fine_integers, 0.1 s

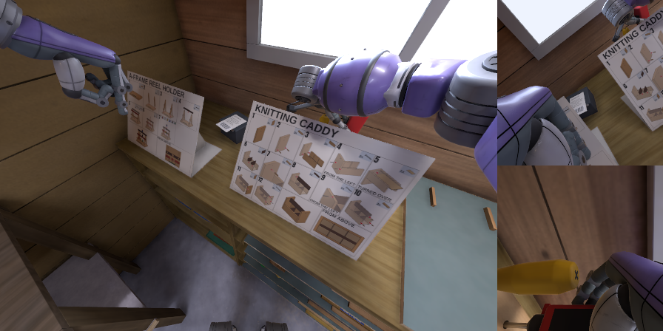R 612 -312 180, -33 -61 -72, 82 -57 10, 35, tips 5 19 124, 22 67 124, 5 71 124, -12 74 121. L 446 246 335, 0 0 -100, -82 57 0, 0, tips 21 -44 80, 17 -47 124, 6 -43 75, -10 -41 66. Base. Head 1 49. Camera 161 1 501, 66 1 -75, 1 -100 0
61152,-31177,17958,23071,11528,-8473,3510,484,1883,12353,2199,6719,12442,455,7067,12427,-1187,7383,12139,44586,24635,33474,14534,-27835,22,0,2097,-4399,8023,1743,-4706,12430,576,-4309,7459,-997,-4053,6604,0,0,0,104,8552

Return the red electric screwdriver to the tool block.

61063,-31272,16948,23129,11519,-8347,1998,1182,5634,11224,2019,4718,11645,398,5839,11990,-1191,6874,12009,44563,24655,33478,14534,-27836,25,0,2181,-4355,7990,1721,-4771,12535,574,-4310,7452,-999,-4053,6595,-8,-9,0,102,8552
